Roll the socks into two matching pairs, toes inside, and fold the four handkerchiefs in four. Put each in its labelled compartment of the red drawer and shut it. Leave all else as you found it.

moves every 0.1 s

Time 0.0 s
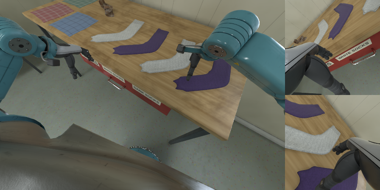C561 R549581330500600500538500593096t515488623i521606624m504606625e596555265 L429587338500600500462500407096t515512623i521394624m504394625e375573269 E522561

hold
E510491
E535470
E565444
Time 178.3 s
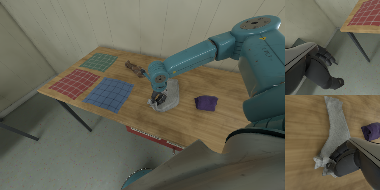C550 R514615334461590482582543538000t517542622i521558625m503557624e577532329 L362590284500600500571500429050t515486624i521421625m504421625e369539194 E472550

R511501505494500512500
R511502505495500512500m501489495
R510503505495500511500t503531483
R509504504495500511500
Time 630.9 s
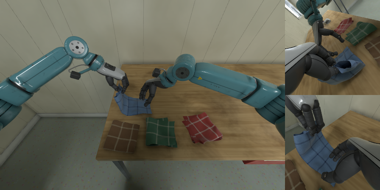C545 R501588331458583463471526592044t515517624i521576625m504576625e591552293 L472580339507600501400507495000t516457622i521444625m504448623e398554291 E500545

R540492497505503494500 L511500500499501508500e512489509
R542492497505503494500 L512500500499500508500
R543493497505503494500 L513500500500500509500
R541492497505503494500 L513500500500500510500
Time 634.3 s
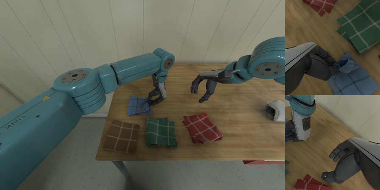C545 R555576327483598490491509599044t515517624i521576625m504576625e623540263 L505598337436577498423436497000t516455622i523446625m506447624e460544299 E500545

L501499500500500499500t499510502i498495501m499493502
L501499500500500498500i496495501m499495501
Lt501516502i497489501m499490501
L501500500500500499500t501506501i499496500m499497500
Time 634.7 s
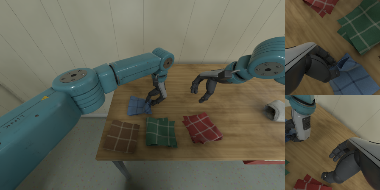C545 R555576327483598490491509599044t515517624i521576625m504576625e623540263 L505597337438578498422437497010t515465624i521441625m504440625e459544300 E500545

L501499500500500498500t500507500i500493500m500494500
L501499500t500501500i501498500m500499500e497496501
L500499500500500498500t500507500i501493500m500493500
L501499500i500495500
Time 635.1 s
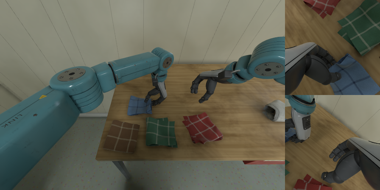C545 R555576327483598490491509599044t515517624i521576625m504576625e623540263 L506597337439579498421439497021t515471624i521435625m504435625e458543300 E500545

L503498500500500497500
L505496500500500495500
L506495500500500494500
L505495500500499494500
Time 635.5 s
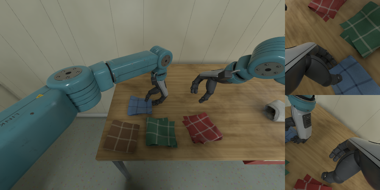C545 R555576327483598490491509599044t515517624i521576625m504576625e623540263 L508596337444583498417444497030t515476624i521431625m504431625e456543301 E500545

L505495499501499494500
L506495499501500494500
L506496500500500494500
L505495500500500494500e493496501
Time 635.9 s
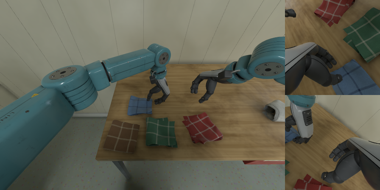C545 R555576327483598490491509599044t515517624i521576625m504576625e623540263 L510594337452588498412452496030t515476624i521431625m504431625e453543301 E500545

L503492499500500492500e487493503
L502488498501500490500e481494504
L500486498501500488500
L499483498500500487500t500502500i500498500m500498500
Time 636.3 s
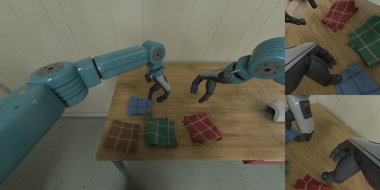C545 R555576327483598490491509599044t515517624i521576625m504576625e623540263 L512590337465594499407465496030t515476624i521431625m504431625e445541303 E500545

L498481496500497487500
L496480495501493488500t500502500i500498500
L490480495501490489500t500504500i500496500m500497500
L486481494501489491500t500503500i500498500
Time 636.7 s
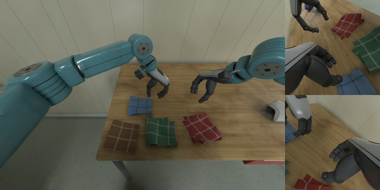C545 R555576327483598490491509599044t515517624i521576625m504576625e623540263 L511582335482598498402482487035t515478624i521428625m504428625e433541303 E500545

L484482493501490492500t500505500i500496500m500496500
L485485493501492494500t500503500i500497500
L490492496500495496500
hold
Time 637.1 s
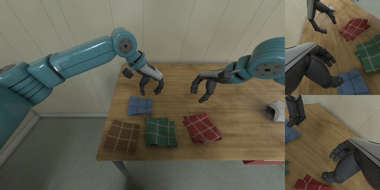C545 R555576327483598490491509599044t515517624i521576625m504576625e623540264 L505576332492600498404492475043t515482624i521424625m504424625e421541302 E500545

L500500500
hold
L498500500
L488501503500502501500
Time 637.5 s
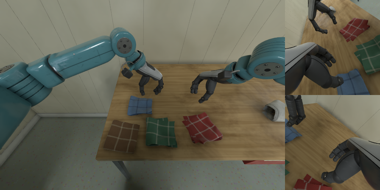C545 R555576327483598490491509599044t515517624i521576625m504576625e623540264 L505576332492600498404492475043t515482624i521424625m504424625e421541302 E500545

L477503506500504503500e487498497
L470506508499506503500e484499496
L468509508499506504500
L469513507499507504500
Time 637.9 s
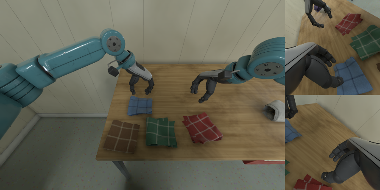C545 R555576327483598490491509599044t515517624i521576625m504576625e623540263 L493578335487599498402487482043t515482624i521424625m504424625e414541300 E500545

L471516506500507504500
L476519505500507504500
L481520504499507505500
L487521502499505505500
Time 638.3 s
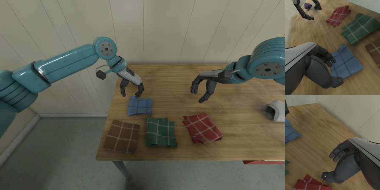C545 R555576327483598490491509599044t515517624i521576625m504576625e623540263 L482586338481598499402481493043t515482624i521424625m504424625e411545299 E500545

L491523501499503504500
L495524500500502503500
L497523500500501503500
L499516500
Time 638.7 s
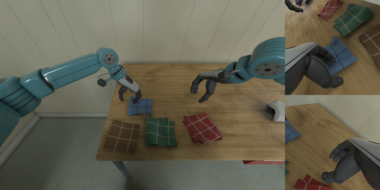C545 R555576327483598490491509599044t515517624i521576625m504576625e623540263 L479595338476597499403476496043t515482624i521424625m504424625e411549298 E500545

L499510500
L499507500
L500506500
L500506500
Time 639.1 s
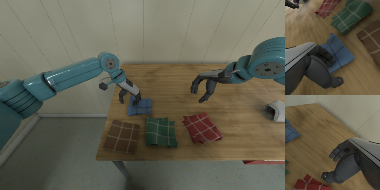C545 R555576327483598490491509599044t515517624i521576625m504576625e623540264 L479599338476597499403476496043t515482624i521424625m504424625e411551298 E500545

L500506500
L500504500
L499502500
L493501500500500499500e492498497
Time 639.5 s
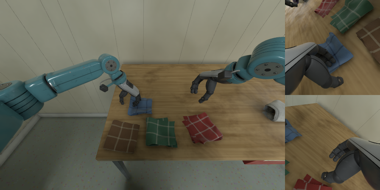C545 R555576327483598490491509599044t515517624i521576625m504576625e623540264 L479601338476597499403476496043t515482624i521424625m504424625e410552298 E500545

L486501500500500497500
L482501500500500497500
L483501500500500497500
L483501500500500497500
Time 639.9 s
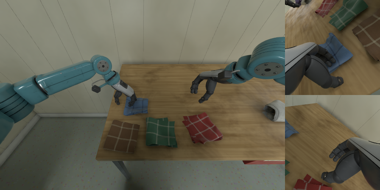C545 R555576327483598490491509599044t515517624i521576625m504576625e623540264 L473601338480598499402480496043t515482624i521424625m504424625e404552295 E500545

L483501500500500497500
L482501500501500497500m501499500
L483501500500500497500
L483501500500500497500
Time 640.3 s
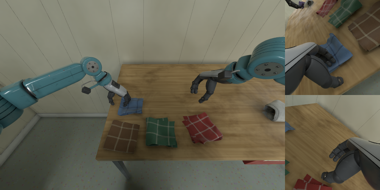C545 R555576327483598490491509599044t515517624i521576625m504576625e623540264 L466601338485599500401485496044t515482624i521424625m504424625e398554291 E500545

L483501500500500497500
L483501500500499497500
L484501500500500496500
L486503500500500491500
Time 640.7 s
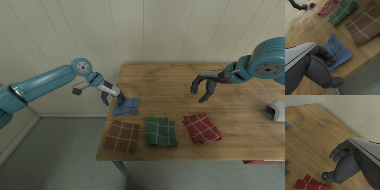C545 R555576327483598490491509599044t515517624i521576625m504576625e623540263 L459601338490600500401490496044t515482624i521424625m505423625e392555287 E500545

L488504500500500486500
L490505500501500483500e485511483
L490505500501500482500m499501500
L490505500501500482500
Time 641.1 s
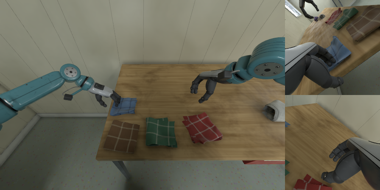C545 R555576327483598490491509599044t515517624i521576625m504576625e623540264 L455603338513599500401513496044t515482624i521424625m504423625e386560281 E500545

L491506500501500482500
L492506501501499482500
L492506500501500482500
L492506500501500483500m501500500
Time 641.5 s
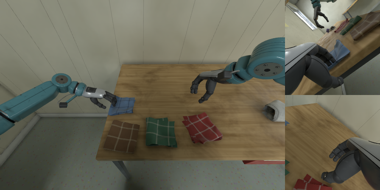C545 R555576327483598490491509599044t515517624i521576625m504576625e623540264 L452606338539592502408539496044t515483624i521424625m504424625e384567275 E500545

L493506500501500483500
L493506500501500482500
L493507500501500482500
L494507500501500482500
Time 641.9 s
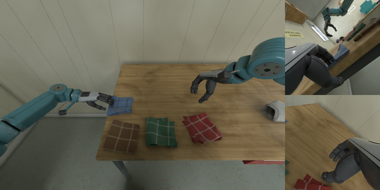C545 R555576327483598490491509599044t515517624i521576625m504576625e623540264 L450607338562578503422562497044t515483624i521424625m505423625e386575272 E500545

L495506500501500482500
L495506500501500483500m499501500
L495506500501500484500e518518502
L497504500500500490500
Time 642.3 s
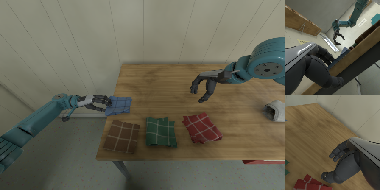C545 R555576327483598490491509599044t515517624i521576625m504576625e623540264 L449609338580560504440580498044t515483624i521423625m504423625e392583272 E500545

hold
L500501500500500500500
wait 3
Lm501501500
L501500500t500498500i500501500
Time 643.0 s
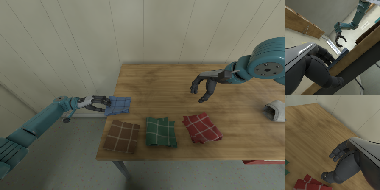C545 R555576327483598490491509599044t515517624i521576625m504576625e623540264 L448609338582557504443582498044t515483624i521423625m504423625e394584272 E500545

L501498500t501490498i500506499m500504499
L501498500t500495500i500505500m500505500e502503499
L501498500t501493499i500505499m500503499e503505499
L502497500t501486497i500510498m500505499e502503499
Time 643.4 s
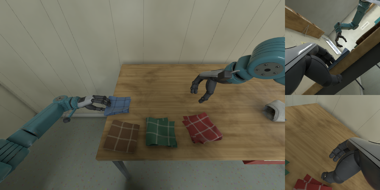C545 R555576327483598490491509599044t515517624i521576625m504576625e623540264 L449608338582557504443582498031t516475624i521429625m504428625e394585272 E500545

L502497501t500499500i500503500m500504500
L502497501t499501501i500502501
L502498500i500500501m500503501
L502498500t500500501i500503500m500504500
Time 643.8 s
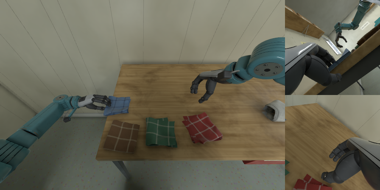C545 R555576327483598490491509599044t515517624i521576625m504576625e623540264 L450607338582557504443582498026t515473624i521433625m504432625e394585271 E500545

L501498500t500497500i500504500m500504500
L501497500t501491498i500505499m500502499
L501497500t500499500i500500501m500501500
L502498500t500498501i500503501m500504501
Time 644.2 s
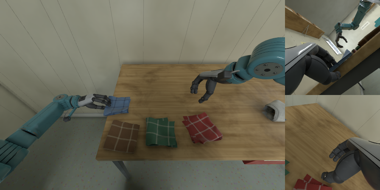C545 R555576327483598490491509599044t515517624i521576625m504576625e623540264 L450606338582557504443582498018t516468623i521436625m504435625e394585271 E500545

L502498500
L502498500t500497500i500506499m500505500
L501497500t500495500i500507500m500506500
L501498500i500506500m500506500
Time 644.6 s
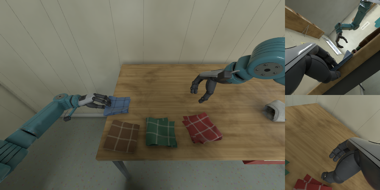C545 R555576327483598490491509599044t515517624i521576625m504576625e623540264 L451605338582557504443582498008t516465624i521442626m504442626e394585271 E500545

Lt499496500i500505500m500505500
Lt499496500i500507499m500506499
Lt500495500i500507499m500506499
Lt500494500i500507499m500506500
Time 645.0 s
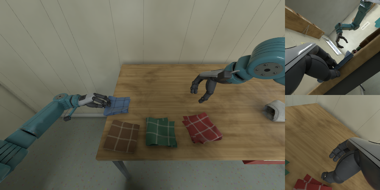C545 R555576327483598490491509599044t515517624i521576625m504576625e623540264 L451605338582557504443582498003t515464625i522446627m504446626e394585271 E500545

Lt500497499i500503499m500507499
Lt501489497i499508497m500505497
Lt502474490i498518493m501510494
Lt505461481i497526487m501514491
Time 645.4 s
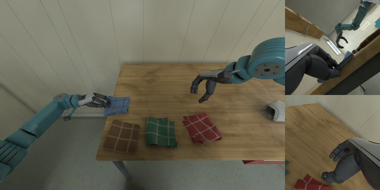C545 R555576327483598490491509599044t515517624i521576625m504576625e623540264 L451605338582557504443582498001t516463626i524447626m504448626e394585271 E500545

Lt505458477i495529485m501516491
hold
hold
hold
L500500500
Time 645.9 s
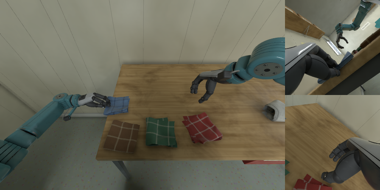C545 R555576327483598490491509599044t515517624i521576625m504576625e623540264 L451604338582557504443582498000t516462625i522447626m506449625e394585271 E500545

L500497500
L500495500
L500493500
L500492500
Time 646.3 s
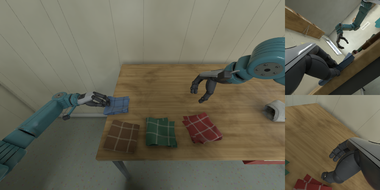C545 R555576327483598490491509599044t515517624i521576625m504576625e623540264 L451602338582557504443582498000t516462625i522448626m506448626e393584271 E500545

L500492500
L500492500
L500492500
L500493500
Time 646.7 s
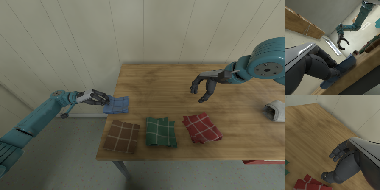C545 R555576327483598490491509599044t515517624i521576625m504576625e623540264 L451599338582557504443582498000t516462625i522448626m506448626e392583270 E500545

L500493500
hold
hold
hold
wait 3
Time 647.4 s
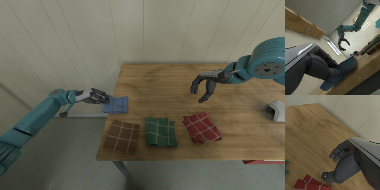C545 R555576327483598490491509599044t515517624i521576625m504576625e623540264 L451597338582557504443582498000t516462625i522448626m506448626e391583270 E500545

hold
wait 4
R500500502 L504487502499500502500
R500500504501500499500 L507473505499500505500
R500499505 L509467506500500507500
